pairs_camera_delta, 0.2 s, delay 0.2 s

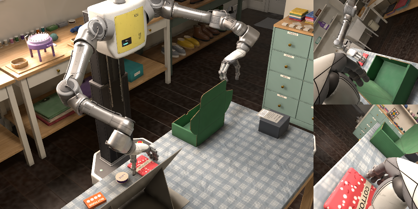R -63 275 1701, 16 86 49, 67 -46 58, 104, tips 8 -13 132, 25 115 134, 6 114 135, -11 115 130. L 370 -133 1879, 6 96 26, 91 -16 38, 60, tips 12 -13 134, 25 -89 136, 6 -89 136, -11 -89 131. Base. Camera 2059, -4 -84 -55

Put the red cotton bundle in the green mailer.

R: position x=+0 y=+5 z=+4 rotation rx=-0.2 ry=+0.0 rz=+0.0 thumb thumb_x=+0 thumb_y=+6 thumb_z=+1 index index_x=+0 index_y=-3 index_z=+0 middle middle_x=+0 middle_y=-1 middle_z=-1 ring ring_x=+0 ring_y=-3 ring_z=+1 | L: position x=+0 y=+0 z=+0 grip=+1 thumb thumb_x=+0 thumb_y=+0 thumb_z=+0 index index_x=+0 index_y=+0 index_z=+0 middle middle_x=+0 middle_y=+0 middle_z=+0 ring ring_x=+0 ring_y=+0 ring_z=+0 | base forward=+0 left=+0 turn_left=+0.0
